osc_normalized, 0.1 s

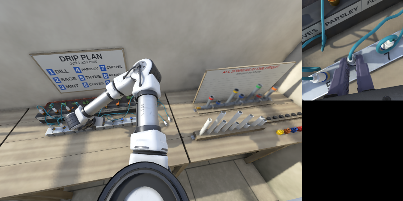R 680 233 67, 54 -14 -83, -26 -97 0, 12. Base. Head -9 46. Camera 247 -13 657, 68 -11 -72, -15 -99 0

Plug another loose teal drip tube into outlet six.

[0.000, 0.000, -0.007, 0.000, 0.000, 0.000, 1.00, 0.000, 0.000, 0.000, 0.000, 0.000]
